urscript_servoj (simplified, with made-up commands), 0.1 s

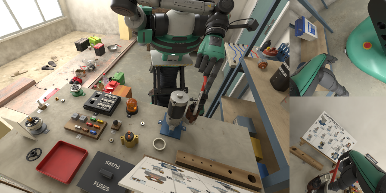R joints 130 19 -103 100 75 -92 98, 511 -17 1172, 17 -10 -98, 91 -36 19, 55, tips 14 -1 125, 14 92 126, 6 45 63, -10 43 56, -22 42 51. L joints -19 22 -22 52 21 -15 9, 51 311 409, -48 2 -88, -88 1 48, 96, tips 15 12 123, 21 -106 124, 4 -106 125, -13 -107 122, -28 -104 102. Torso joints 284. Base. Camera 866 -256 1447, -71 6 -70, 6 100 1
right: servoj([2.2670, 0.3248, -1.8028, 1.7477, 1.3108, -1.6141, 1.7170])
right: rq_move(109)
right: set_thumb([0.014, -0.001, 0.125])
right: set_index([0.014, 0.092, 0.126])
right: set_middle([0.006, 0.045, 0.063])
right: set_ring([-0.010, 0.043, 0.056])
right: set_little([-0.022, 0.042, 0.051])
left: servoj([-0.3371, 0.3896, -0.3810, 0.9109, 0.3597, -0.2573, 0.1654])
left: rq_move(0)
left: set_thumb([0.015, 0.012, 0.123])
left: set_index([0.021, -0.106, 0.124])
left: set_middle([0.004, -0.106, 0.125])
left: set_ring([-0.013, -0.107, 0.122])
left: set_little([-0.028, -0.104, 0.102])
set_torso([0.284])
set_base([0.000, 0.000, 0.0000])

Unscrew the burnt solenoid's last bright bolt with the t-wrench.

right: servoj([2.2680, 0.3342, -1.8041, 1.7609, 1.3002, -1.6039, 1.7084])
right: rq_move(149)
right: set_thumb([0.015, 0.030, 0.125])
right: set_index([0.017, 0.063, 0.124])
right: set_ring([-0.010, 0.043, 0.055])
left: servoj([-0.3373, 0.3893, -0.3805, 0.9113, 0.3589, -0.2578, 0.1656])
set_base([0.000, 0.000, 0.0001])
